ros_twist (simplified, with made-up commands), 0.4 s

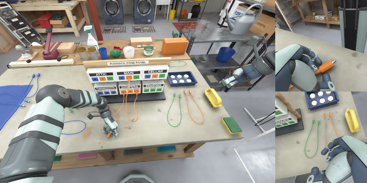R 463 -335 347, -20 79 -58, 58 -38 -72, 20, tips 13 17 91, 14 62 92, 5 37 62, -8 34 55. L 382 165 -2, -50 23 -83, 41 91 1, 15, tips 14 -20 90, 15 -58 91, 5 -37 62, -8 -34 56. Base. Head 0 49. Camera 133 -2 679, 66 0 -75, 0 -100 0

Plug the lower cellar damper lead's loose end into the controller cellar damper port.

right_twist: {linear: {x: 0.000, y: 0.000, z: 0.000}, angular: {x: 0.00, y: 0.00, z: 0.00}}
right_gripper: {position: 0.020}
right_thumb: {thumb_x: 0.000, thumb_y: 0.000, thumb_z: 0.000}
right_index: {index_x: 0.000, index_y: 0.000, index_z: 0.000}
right_middle: {middle_x: 0.000, middle_y: 0.000, middle_z: 0.000}
right_ring: {ring_x: 0.000, ring_y: 0.000, ring_z: 0.000}
left_twist: {linear: {x: 0.000, y: 0.000, z: 0.000}, angular: {x: 0.00, y: 0.00, z: 0.00}}
left_gripper: {position: 0.008}
left_thumb: {thumb_x: 0.000, thumb_y: -0.013, thumb_z: -0.001}
left_index: {index_x: 0.001, index_y: 0.016, index_z: -0.001}
left_middle: {middle_x: 0.000, middle_y: 0.000, middle_z: 0.000}
left_ring: {ring_x: 0.000, ring_y: 0.000, ring_z: 0.000}
cmd_vel: {linear: {x: 0.000, y: 0.000}, angular: {z: 0.000}}
head: {pan: 0.00, tilt: 0.00}
